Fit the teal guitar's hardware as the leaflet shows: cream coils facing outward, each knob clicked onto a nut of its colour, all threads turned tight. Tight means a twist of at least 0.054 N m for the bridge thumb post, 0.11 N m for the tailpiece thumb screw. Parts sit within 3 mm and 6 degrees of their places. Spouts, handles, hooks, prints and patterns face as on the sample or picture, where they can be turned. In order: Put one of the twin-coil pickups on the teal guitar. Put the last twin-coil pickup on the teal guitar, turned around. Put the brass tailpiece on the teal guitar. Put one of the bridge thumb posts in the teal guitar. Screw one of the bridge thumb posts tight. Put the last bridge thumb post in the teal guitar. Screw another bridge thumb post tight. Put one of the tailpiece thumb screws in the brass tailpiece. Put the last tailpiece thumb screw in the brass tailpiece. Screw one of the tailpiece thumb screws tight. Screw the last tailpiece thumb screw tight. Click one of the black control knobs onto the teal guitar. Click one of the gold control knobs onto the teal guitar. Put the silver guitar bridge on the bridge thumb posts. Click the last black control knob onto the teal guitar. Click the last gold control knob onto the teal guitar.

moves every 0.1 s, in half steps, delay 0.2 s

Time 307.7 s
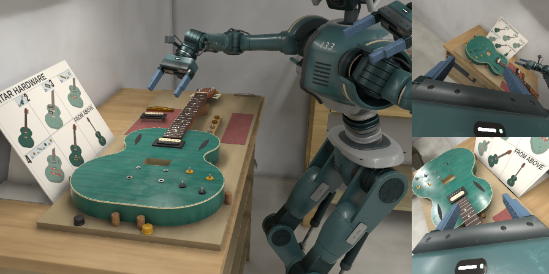C524 R465613591455562436418500557096e525593693 L579555499411546491478475594110e654593472

R486496575500524500500e534486536
R489504555500518500500
R494508531500510500500
R498510514
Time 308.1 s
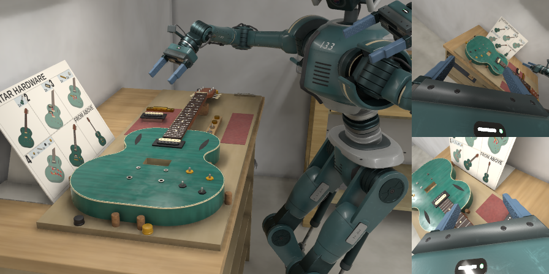C524 R461609614440561449435500576096e534590703 L579555499411546491478475594110e654593472

hold
hold
R500502500
hold
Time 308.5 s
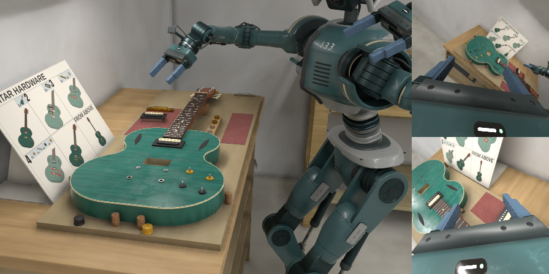C524 R460610618438561452439500579096e536590706 L579555499411546491477475594110e654593472

hold
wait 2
B501503499
B502507498
R499500497 B503510497
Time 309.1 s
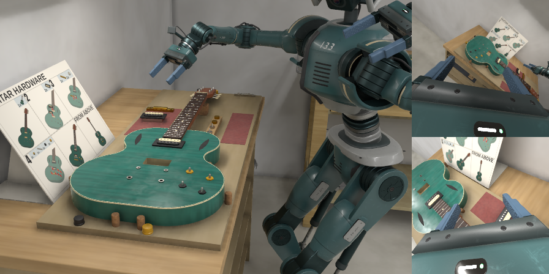C524 R460611618438561452439500579096e536590706 L579555499411546491478475594110e654593472

B504513496
B505517495
B507520494
B508523493
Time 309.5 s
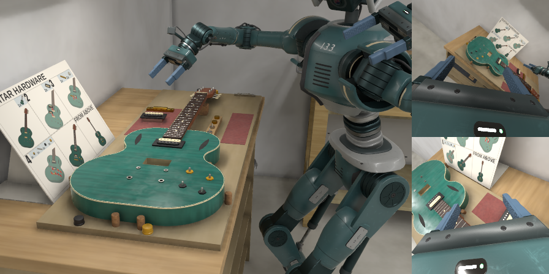C524 R460611615437561452439500579096e537590702 L578555495411546492478475594110e652593468

B508526492
B509528491
B510530491
B510532491
